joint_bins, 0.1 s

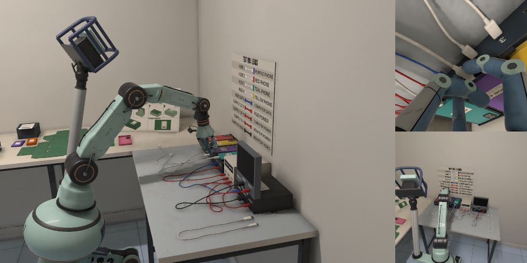R joints -16 22 76 -8 61 6, 575 146 65, 15 -1 -99, 96 22 15, 20, tips 0 28 101, 13 4 133, -12 1 132. Torso joints 74. Base. Camera 133 -1500 710, 22 93 -30, 97 -24 -2

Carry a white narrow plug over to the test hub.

128 129 126 128 129 128 9 128 128 128 128 128 128 128 128 128 128 128 128 128
